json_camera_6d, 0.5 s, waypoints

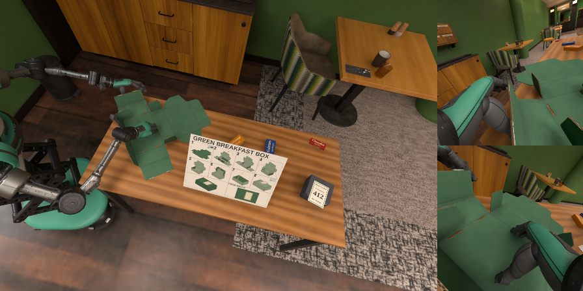R -409 -75 1201, -23 23 95, 76 -56 32, 96, tips 15 -11 122, 21 104 125, 4 106 125, -12 106 121, -28 104 102. L -472 -285 1262, 41 59 69, -79 61 -5, 96, tips 13 7 123, 21 -106 124, 4 -106 125, -13 -107 122, -28 -104 102. Base. Camera 1065, 9 -48 -87
{"right": {"position": [-0.409, -0.075, 1.201], "rotation": [-0.607, -0.794, 0.040, 0.760, -0.564, 0.322], "gripper": 0.096, "thumb": [0.015, -0.011, 0.122], "index": [0.021, 0.104, 0.125], "middle": [0.004, 0.106, 0.125], "ring": [-0.012, 0.106, 0.121], "little": [-0.028, 0.104, 0.102]}, "left": {"position": [-0.472, -0.285, 1.262], "rotation": [0.450, 0.530, -0.718, -0.793, 0.607, -0.049], "gripper": 0.096, "thumb": [0.013, 0.007, 0.123], "index": [0.021, -0.106, 0.124], "middle": [0.004, -0.106, 0.125], "ring": [-0.013, -0.107, 0.122], "little": [-0.028, -0.104, 0.102]}, "base": [0.000, 0.000, 0.000]}

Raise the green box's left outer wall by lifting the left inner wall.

{"right": {"position": [-0.411, -0.069, 1.212], "rotation": [-0.606, -0.795, 0.038, 0.757, -0.561, 0.335], "gripper": 0.096, "thumb": [0.012, -0.008, 0.123], "index": [0.021, 0.106, 0.124], "middle": [0.004, 0.107, 0.125], "ring": [-0.013, 0.107, 0.122], "little": [-0.028, 0.104, 0.103]}, "left": {"position": [-0.451, -0.266, 1.217], "rotation": [0.386, 0.406, -0.828, -0.797, 0.599, -0.078], "gripper": 0.096, "thumb": [0.019, 0.008, 0.123], "index": [0.021, -0.106, 0.124], "middle": [0.004, -0.106, 0.125], "ring": [-0.013, -0.107, 0.122], "little": [-0.029, -0.104, 0.102]}, "base": [0.000, 0.000, 0.000]}
